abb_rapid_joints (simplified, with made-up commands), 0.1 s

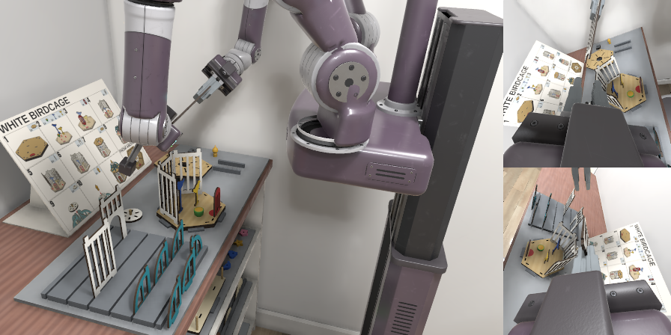R joints 23 28 37 105 -98 -68 -37, 417 -119 292, 30 87 -39, 73 5 68, 3. L joints 22 30 33 110 -94 -67 -34, 416 109 290, 32 -86 -40, -80 -1 -60, 20. Torso joints 863. Base. Camera 29 847 625, 22 -86 -46, -96 -27 4
T_ROB_R: MoveAbsJ [23.5,28.3,37.0,105.3,-98.0,-68.2,-37.4], v10, fine, tool0;
T_ROB_R: g_MoveTo 3.2;
T_ROB_L: MoveAbsJ [21.5,29.7,33.1,110.0,-94.3,-66.5,-33.7], v10, fine, tool0;
T_ROB_L: g_MoveTo 20.2;
Set_torso [862.7];
Set_base [0.0,0.0,0.0];

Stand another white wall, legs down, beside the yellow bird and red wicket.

T_ROB_R: MoveAbsJ [22.1,21.7,38.8,109.3,-91.9,-60.8,-44.1], v300, fine, tool0;
T_ROB_R: g_MoveTo 0.2;
T_ROB_L: MoveAbsJ [19.8,23.1,34.8,114.3,-87.0,-58.8,-39.2], v300, fine, tool0;
